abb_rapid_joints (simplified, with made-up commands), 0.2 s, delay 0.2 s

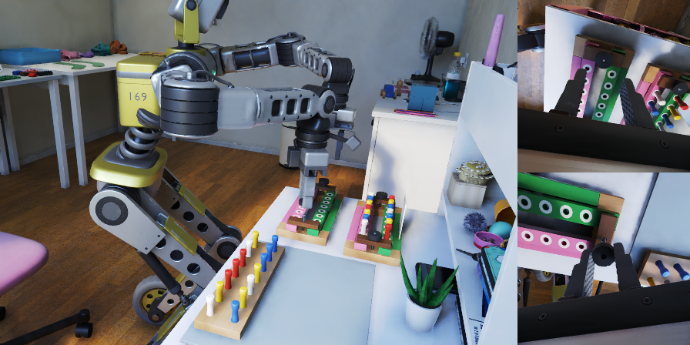R joints 109 80 -111 125 -88 87 -141, 337 -326 92, 0 0 -100, 9 -100 0, 25. L joints 103 -9 -99 70 106 -85 -32, 416 -119 132, 0 0 -100, 94 -33 0, 42. Torso joints 228. Base. Camera 199 -1128 448, 4 94 -35, 100 -2 5
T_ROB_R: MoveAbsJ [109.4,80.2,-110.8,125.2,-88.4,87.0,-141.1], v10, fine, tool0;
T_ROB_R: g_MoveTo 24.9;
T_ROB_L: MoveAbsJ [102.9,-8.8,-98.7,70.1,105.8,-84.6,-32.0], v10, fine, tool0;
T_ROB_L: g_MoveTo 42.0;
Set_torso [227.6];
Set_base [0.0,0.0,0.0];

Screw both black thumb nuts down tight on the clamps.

T_ROB_R: g_MoveTo 0.0;
T_ROB_L: MoveAbsJ [100.2,-8.8,-102.0,71.2,104.1,-80.5,-31.3], v80, fine, tool0;
